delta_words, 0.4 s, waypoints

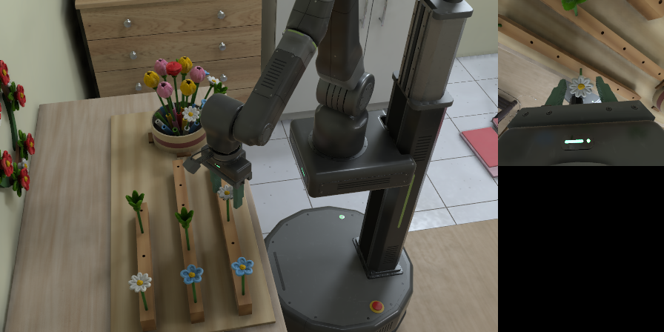R -50 890 834, 0 100 0, -71 0 71, 57. Base. Camera 1030, 0 69 72, 100 0 0

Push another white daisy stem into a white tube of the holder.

R right 0 close 21 B500500500
